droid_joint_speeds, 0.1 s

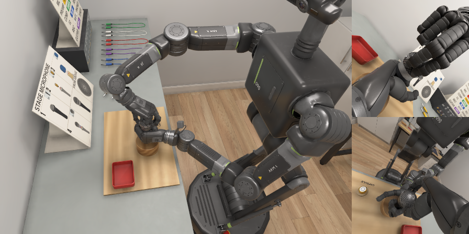R joints 90 9 -104 48 -52 102 53, 483 -76 183, 1 0 -100, -97 25 0, 47, tips 15 16 124, 24 78 125, 6 77 125, -10 41 60, -21 40 54. L joints 21 2 -56 78 100 31 11, 515 -131 129, 50 -86 6, -86 -51 0, 6, tips 15 -16 124, 17 -36 89, 5 -38 71, -10 -34 65, -20 -32 64. Torso joints 373. Base. Camera 525 587 951, -16 -65 -74, -98 18 5

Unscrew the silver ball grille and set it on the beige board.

[0.10, -0.37, -0.25, 0.09, -0.74, 0.44, -1.78, 0.67, 0.000, 0.000, 0.000, 0.000, 0.000, 0.000, 0.000, 0.000, 0.000, 0.001, 0.010, -0.015, 0.003, -0.003, -0.013, 0.00, 0.00, 0.00, 0.00, 0.00, 0.00, 0.00, 0.92, 0.000, 0.000, 0.000, 0.000, 0.000, 0.000, 0.000, 0.000, 0.000, 0.000, 0.000, 0.000, 0.000, 0.000, 0.000, 0.000, 0.000, 0.000, 0.00]
